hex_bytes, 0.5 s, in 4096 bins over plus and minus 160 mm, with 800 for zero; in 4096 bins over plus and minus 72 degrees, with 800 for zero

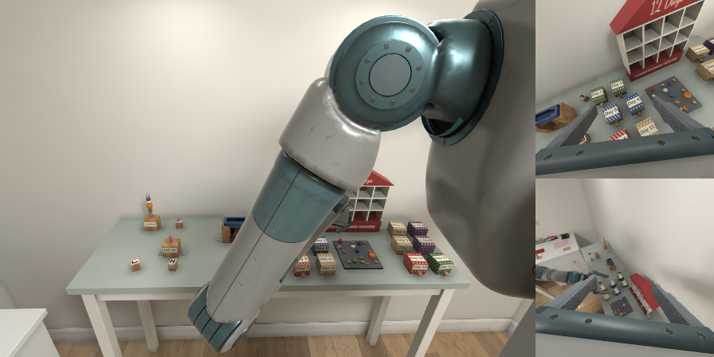R 456 64 752, -69 65 32, 52 13 85, 128. L 184 512 735, 8 74 67, 97 9 -21, 128. Base. Camera 662, 2 43 90, 100 -4 0

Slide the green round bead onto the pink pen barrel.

7FD8037FD8008008000008EAD7193B70E7478B2000800800800
